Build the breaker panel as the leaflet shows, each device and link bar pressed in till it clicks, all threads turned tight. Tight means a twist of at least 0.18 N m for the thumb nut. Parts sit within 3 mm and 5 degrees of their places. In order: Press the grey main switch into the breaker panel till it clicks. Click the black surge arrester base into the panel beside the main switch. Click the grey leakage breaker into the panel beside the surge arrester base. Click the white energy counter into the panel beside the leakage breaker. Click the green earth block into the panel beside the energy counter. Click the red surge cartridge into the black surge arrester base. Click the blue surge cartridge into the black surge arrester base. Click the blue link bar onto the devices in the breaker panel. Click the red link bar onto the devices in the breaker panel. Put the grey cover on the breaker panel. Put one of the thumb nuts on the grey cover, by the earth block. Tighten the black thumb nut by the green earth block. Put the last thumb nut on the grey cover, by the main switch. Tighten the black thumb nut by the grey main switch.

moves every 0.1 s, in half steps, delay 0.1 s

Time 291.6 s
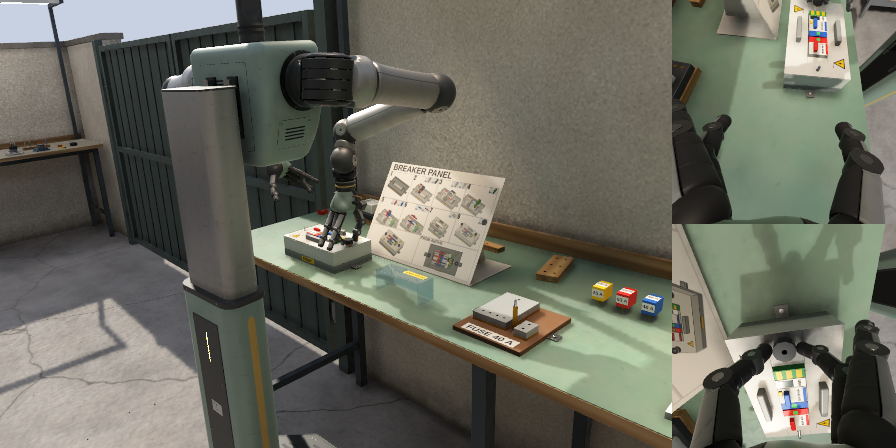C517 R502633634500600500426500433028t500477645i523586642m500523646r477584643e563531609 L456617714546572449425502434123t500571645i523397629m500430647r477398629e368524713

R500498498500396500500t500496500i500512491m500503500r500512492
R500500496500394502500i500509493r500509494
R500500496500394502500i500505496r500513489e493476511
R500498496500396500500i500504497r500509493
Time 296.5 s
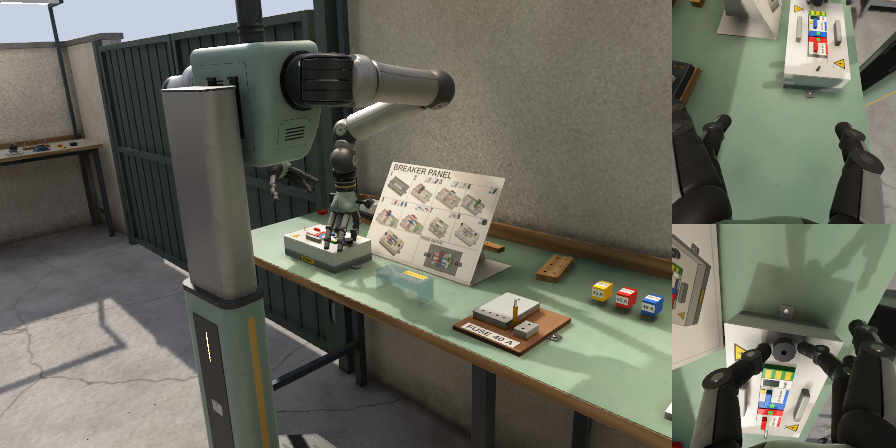C517 R502633634500600500451500413032t500475645i523581644m500524647r477581644e563528610 L456617714546572449425502434123t500571645i523397629m500430647r477398629e368524713

R500498498500392502500i500512491r500513491
R500498496500392500500t500503500i500512491m500498500r500511491
R500498496500392500500t500506500m500495500r500507494
R500498498500400502500m500495500
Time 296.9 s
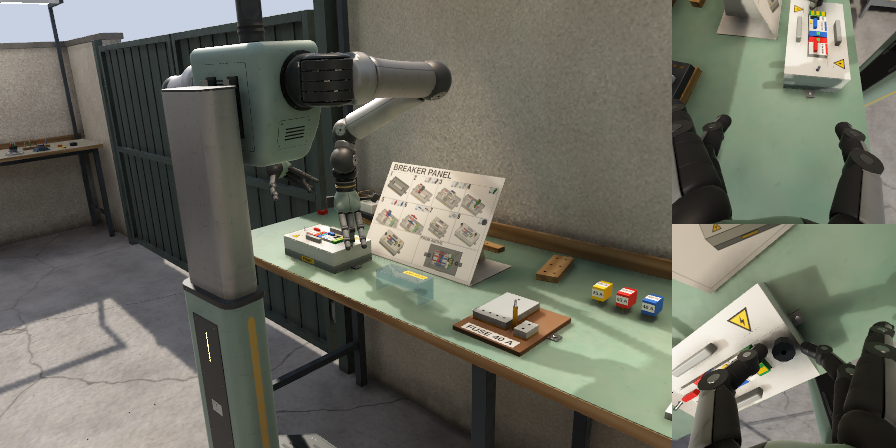C517 R502633634500600500520500402038t500471645i523596635m500527647r477598633e561523613 L456617714546572449425502434123t500571645i523397629m500430647r477398629e368524713

R502498498500440500500t500506500m500495500
R500500496t500506500m500495500
R500500496502502500500t500506500m500495500
R500498496500506500500t500500499m500495500
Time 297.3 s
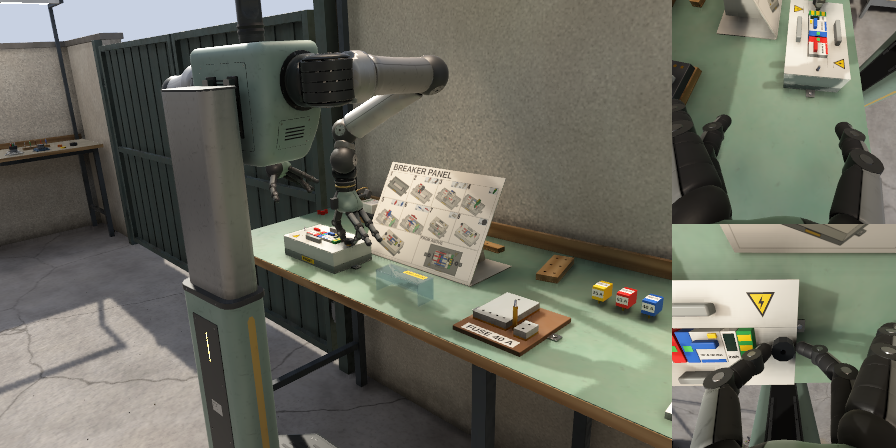C517 R502633634500600500570500428026t500477645i523601631m500521647r477602629e560520615 L456617714546572449425502434123t500571645i523397629m500430647r477398629e368524713

R500498496500504500500t500505498m500494498
R500500496500508500500t500513495i500499501m500483493r500496504
R500500496500536500500t500522492i500496504m500473487r500494505
R500498496500566500500t500523490i500493506m500470485r500494505e505512493
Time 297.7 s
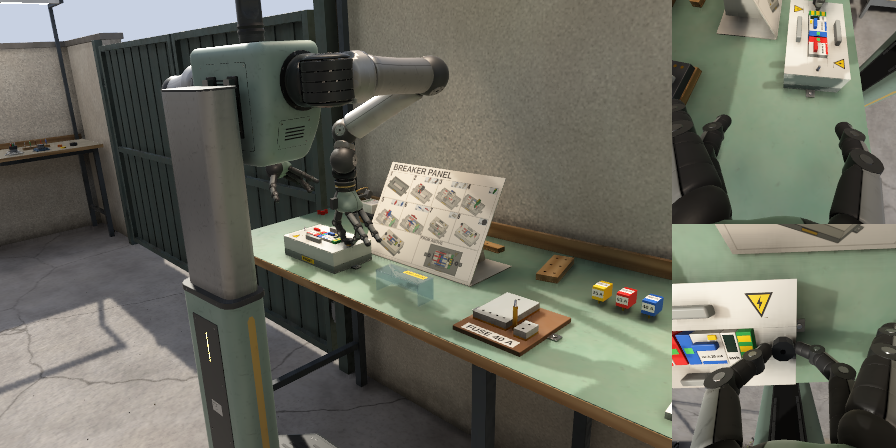C517 R502633634500600500566500425022t500478645i523601631m500518647r477602629e560521614 L456617714546572449425502434123t500571645i523397629m500430647r477398629e368524713

R500498496502580500500t500523490i500492506r500494505
R500498496502584500500i500494505r500494505
R500498496500584500500i500494504r500493505
R502498496500584500500t500522491i500494504r500493505
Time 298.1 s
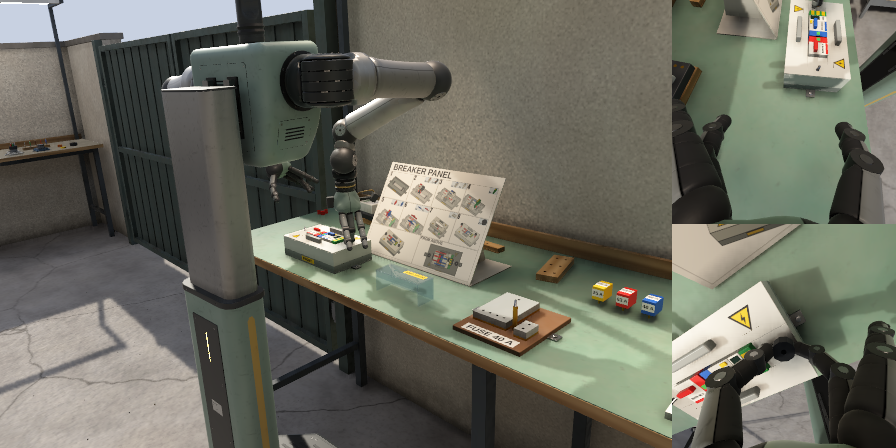C517 R502633634500600500517500401020t500480645i523593637m500518646r477595635e562524612 L456617714546572449425502434123t500571645i523397629m500430647r477398629e368524713

R500498496500582500500e501514494
R500498496500576498500i500495503m500470485r500495503
R500498498500548500500
R502498498500518500500
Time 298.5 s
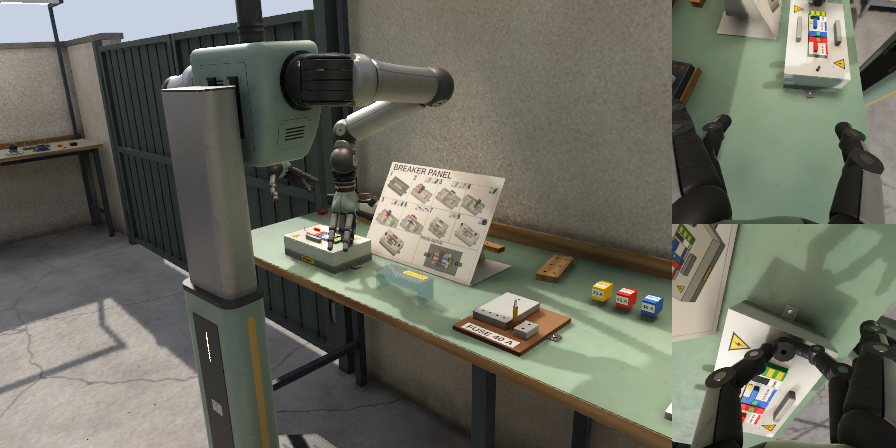C517 R502633634500600500458500409020t500480645i523588641m500518646r477589640e563528611 L456617714546572449425502434123t500571645i523397629m500430647r477398629e368524713

Ri500497502r500497501
hold
Rr500497501
Rt500521491r500495502
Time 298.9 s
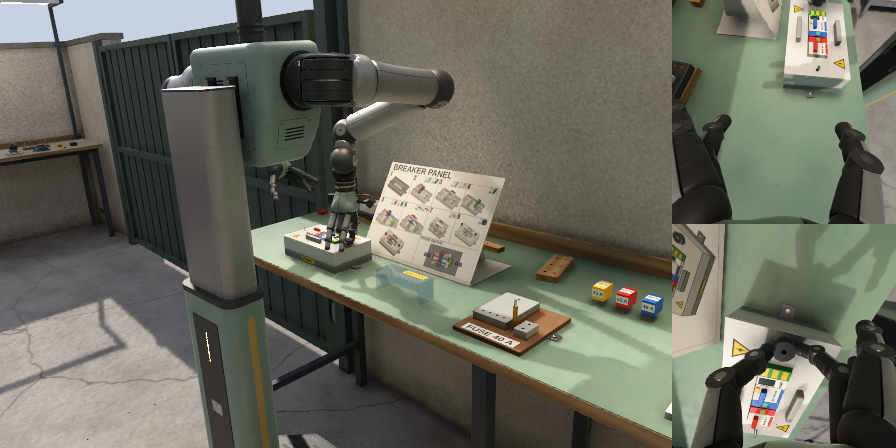C517 R502633634500600499451499413020t500480645i523584643m500518646r477584642e563528610 L456617714546572449425502434123t500571645i523397629m500430647r477398629e368524713

Ri500501499r500495502
hold
R500498496502508500500
R500498496502542500500i500498501
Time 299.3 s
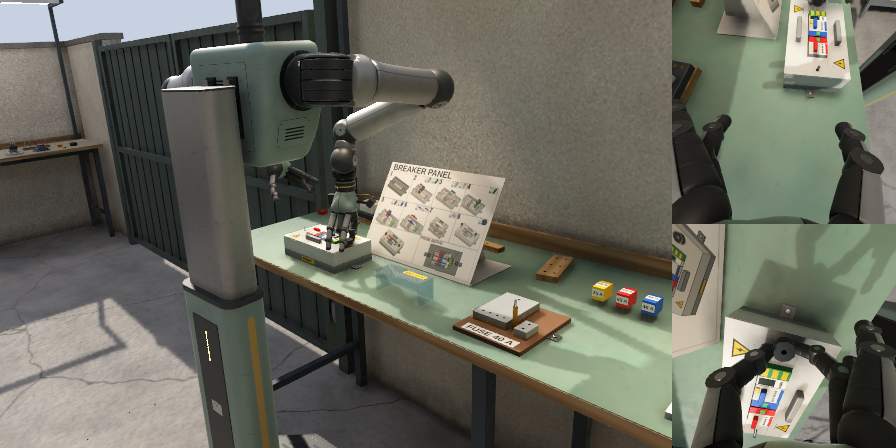C517 R502633634500600500450500413020t500480645i523584643m500518646r477579644e563528610 L456617714546572449425502434123t500571645i523397629m500430647r477398629e368524713

R500498496500574500500
R500498496500556500500
R502498496500522500500
hold
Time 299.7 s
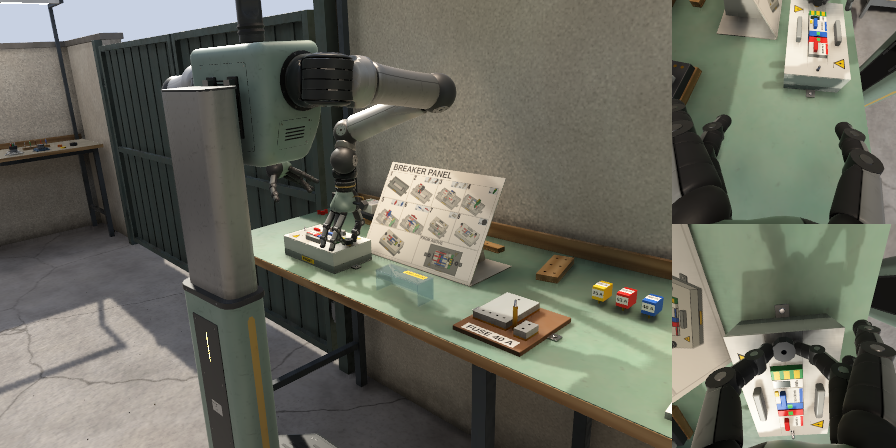C517 R502633634500600500422500437020t500480645i523582644m500518646r477579644e563531609 L456617714546572449425502434123t500571645i523397629m500430647r477398629e368524713

hold
hold
R500498498502540498500
R500498498502572498500e500510498
R502498498500554500500
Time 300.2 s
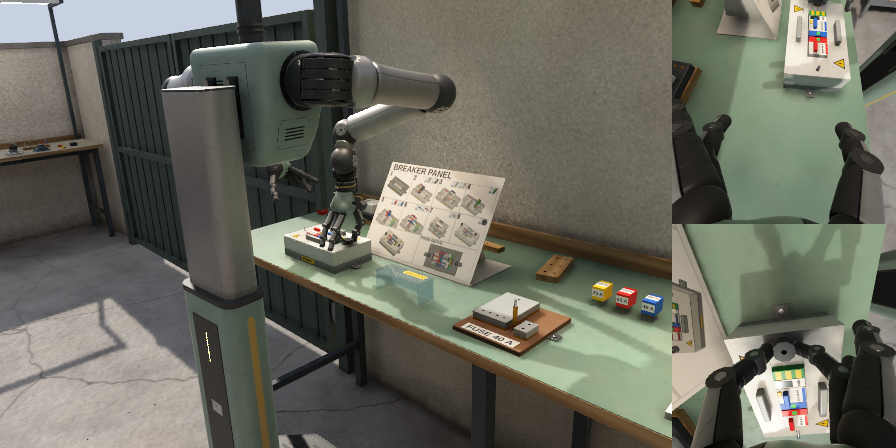C517 R502633634500600500420499440020t500480645i523582644m500518646r477579644e564532609 L456617714546572449425502434123t500571645i523397629m500430647r477398629e368524713

R502498498500520500500
hold
hold
hold
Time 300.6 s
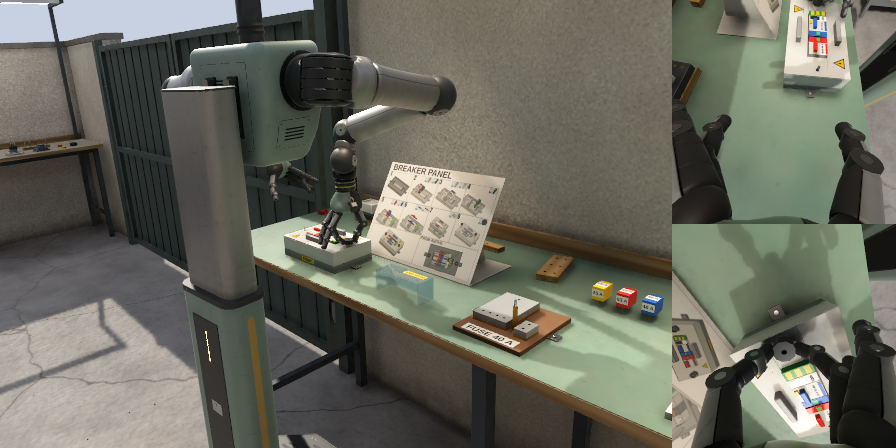C517 R502633634500600500405500468020t500480645i523582644m500518646r477579644e564533608 L456617714546572449425502434123t500571645i523397629m500430647r477398629e368524713

R502498496500498500500t500511496m500483494
R502498496500494500500t500499500m500499500
R502498496500494500500m500501500
R500498496502488500500t500499500
R500498498502458500500t500499500
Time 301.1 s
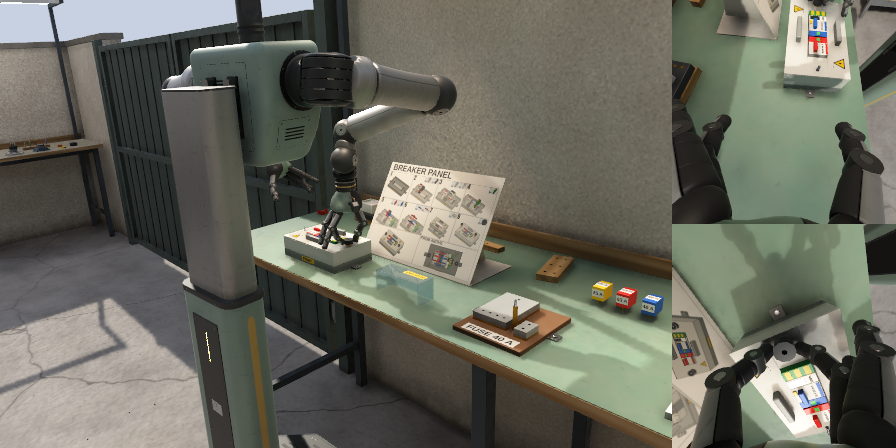C517 R502633634500600499406500465024t500479645i523582644m500520647r477579644e564532608 L456617714546572449425502434123t500571645i523397629m500430647r477398629e368524713

R500498498500426500500t500499500m500500499
R500500498500412500500t500495500i500501499m500504500r500502499
R500500498500408500500t500492500i500511493m500506500r500512494e495476512
R500498496500410500500i500515490m500506500r500517490
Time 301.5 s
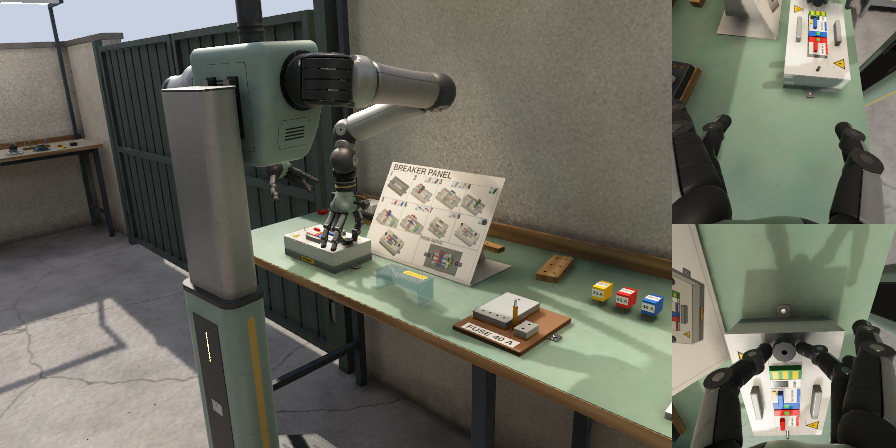C517 R502633634500600500433500426027t500477645i523582644m500522646r477579644e563530609 L456617714546572449425502434123t500571645i523397629m500430647r477398629e368524713

R500498498500410500500t500503500i500519487m500498500r500521486
R500498496500408502500m500495500r500515489
R500498498500414502500m500495500
R500500496500448500500t500506500m500495500
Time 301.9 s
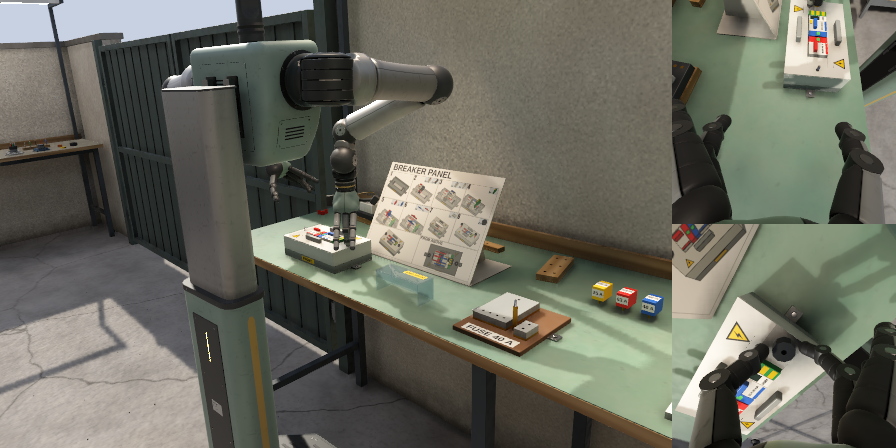C517 R502633634500600500494500400032t500475645i523600632m500524647r477599632e562526611 L456617714546572449425502434123t500571645i523397629m500430647r477398629e368524713

Rt500505500m500495500
R500498496500502500500t500501500m500495500
R500498496500506500500t500501500m500499500
Rt500509497i500498502m500488496r500498502
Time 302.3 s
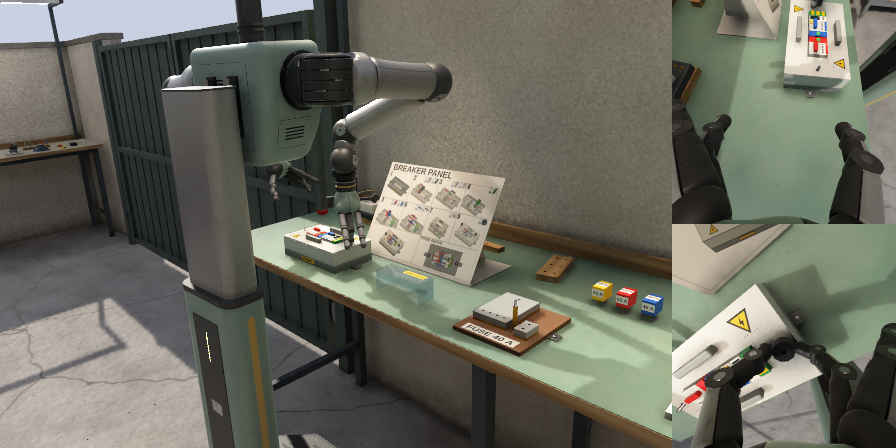C517 R502633634500600500517500401024t500478646i523602629m500520647r477602629e562524612 L456617714546572449425502434123t500571645i523397629m500430647r477398629e368524713

R500500498500506500500t500518493i500495504m500477490r500494505
R500500498500526500500t500523490i500494505m500469484e502500500
R500498496500548500500i500494505r500494505
R500498496500558500500t500522491i500494505r500494505
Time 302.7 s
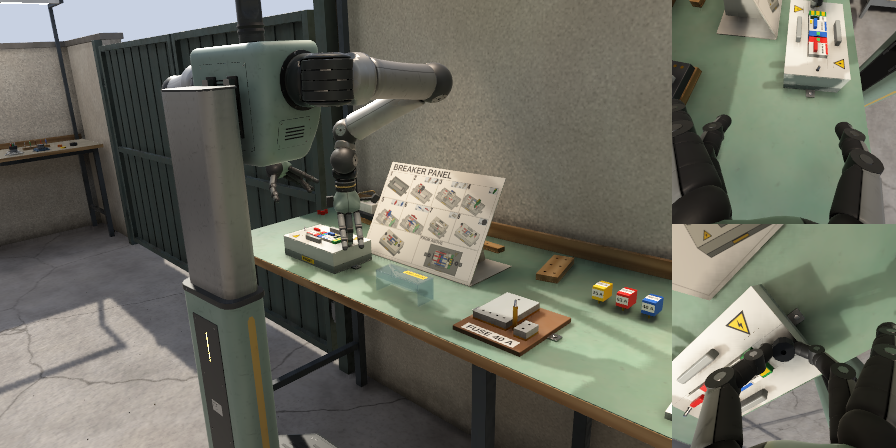C517 R502633634500600500507500400021t500479645i523598633m500518646r477598633e562525612 L456617714546572449425502434123t500571645i523397629m500430647r477398629e368524713

R500498496502556500500i500494505r500493505
R500498496502536500500i500493505
Rr500495503
Rr500494504
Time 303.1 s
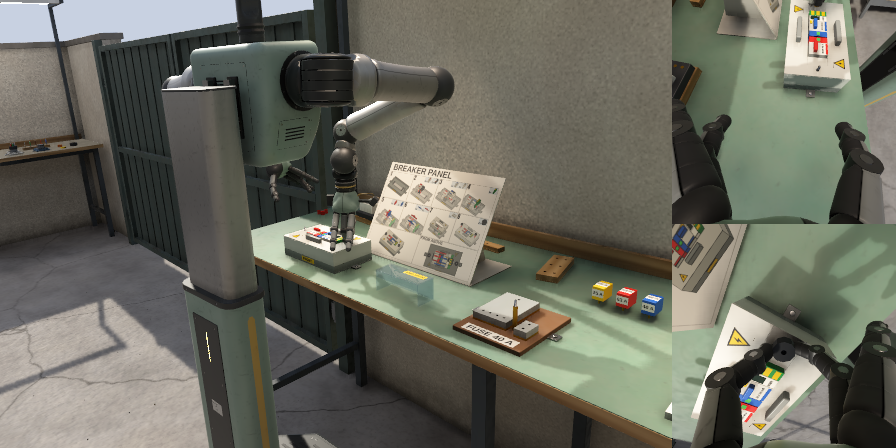C517 R502633634500600500473500404021t500480645i523593637m500518646r477592638e563527611 L456617714546572449425502434123t500571645i523397629m500430647r477398629e368524713

Ri500497502r500494504
hold
hold
R500498496500504500500t500511496m500484494r500501499
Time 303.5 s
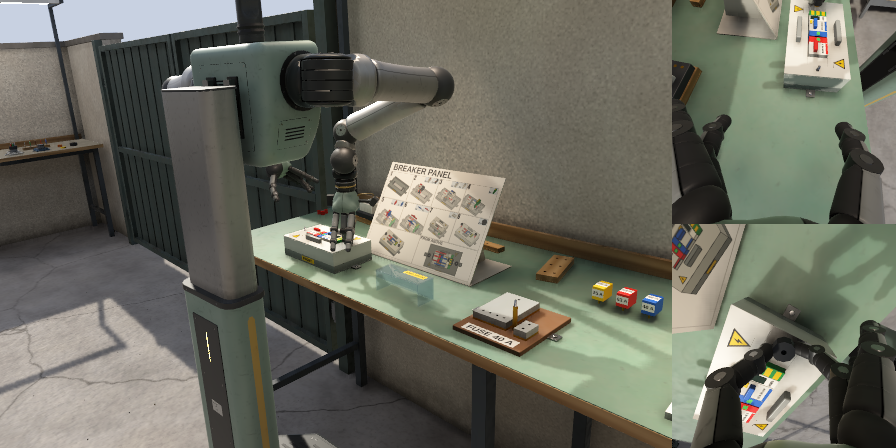C517 R502633634500600500472500404021t500479645i523588641m500518646r477585642e563527611 L456617714546572449425502434123t500571645i523397629m500430647r477398629e368524713

Rt500501500i500501499m500499500
Rt500499500m500501500
R500498496500502500500r500502499
Rt500500499m500501500
